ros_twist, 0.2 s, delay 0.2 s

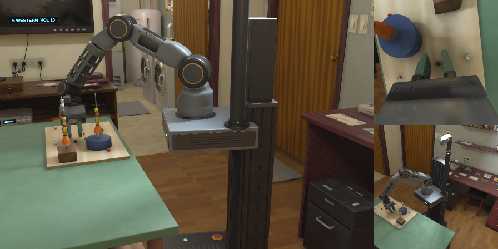R 519 -32 54, -14 65 -75, 98 21 0, 27. Base. Camera 289 1415 516, -13 -95 -29, -99 14 0

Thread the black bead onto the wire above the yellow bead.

twist: {linear: {x: 0.004, y: -0.001, z: -0.022}, angular: {x: 0.00, y: 0.00, z: 0.00}}
gripper: {position: 0.027}
cmd_vel: {linear: {x: 0.000, y: 0.000}, angular: {z: 0.00}}
